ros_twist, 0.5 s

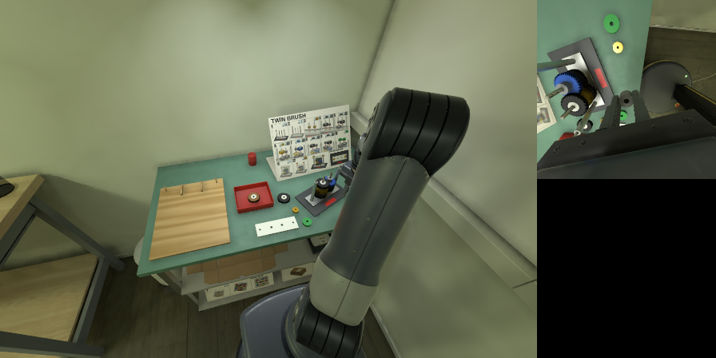R 393 -289 969, 0 0 -100, -95 -33 0, 23. Base. Head -16 46. Camera 18 130 1543, 67 -19 -72, -28 -96 0

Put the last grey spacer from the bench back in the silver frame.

twist: {linear: {x: 0.159, y: 0.058, z: 0.084}, angular: {x: 0.00, y: 0.00, z: 0.01}}
gripper: {position: 0.015}
cmd_vel: {linear: {x: 0.000, y: 0.000}, angular: {z: 0.000}}
head: {pan: 0.00, tilt: 0.00}
